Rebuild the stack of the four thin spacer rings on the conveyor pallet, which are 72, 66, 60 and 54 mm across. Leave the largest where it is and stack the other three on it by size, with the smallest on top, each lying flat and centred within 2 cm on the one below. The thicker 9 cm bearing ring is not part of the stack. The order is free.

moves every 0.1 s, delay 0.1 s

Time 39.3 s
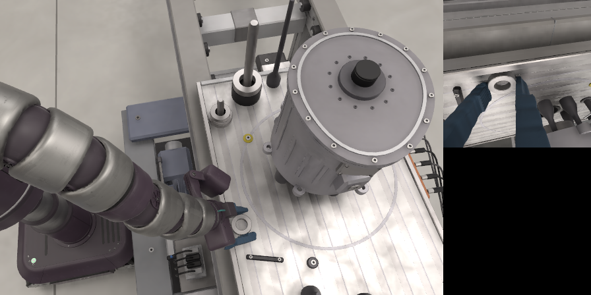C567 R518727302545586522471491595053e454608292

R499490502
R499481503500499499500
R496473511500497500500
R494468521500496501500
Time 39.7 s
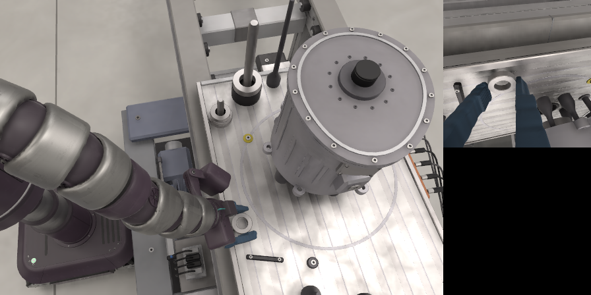C567 R518723303546586522471491595053e454605293

R491468532500495501500
R490469540501495501500
R489472546501494501500
R488478548500494501500
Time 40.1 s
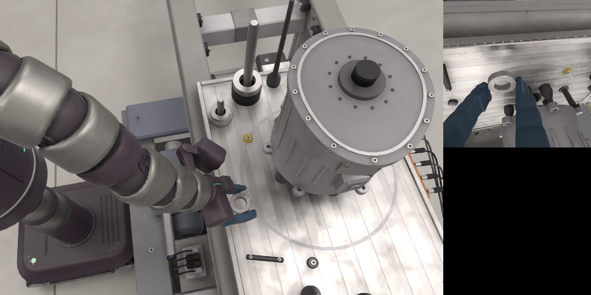C567 R516710315545586525465491593053e452592303

R489480549500494500500e496482537
R487484550500495501500e497485536
R487486551500495501500
R488487552500495501500
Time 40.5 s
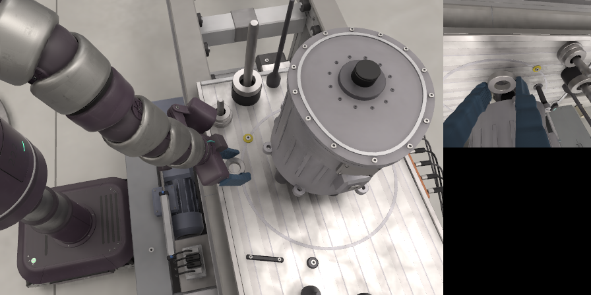C567 R512702336543586528459491591053e450583319

R488490552500495501500
R488493552500495500500
R488494551501495500500
R487496550501495500500
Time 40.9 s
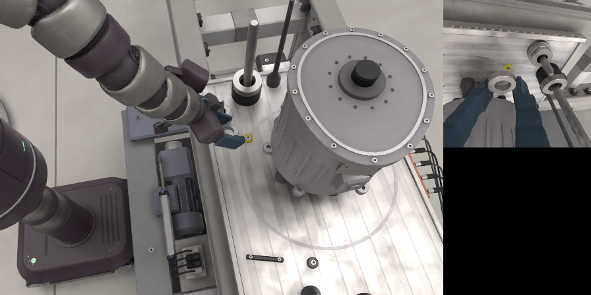C567 R508698359541586530453492588053e448579337

R488498547500495500500
R490500541500495500500
R492501530501496500500
R495500519501498500500
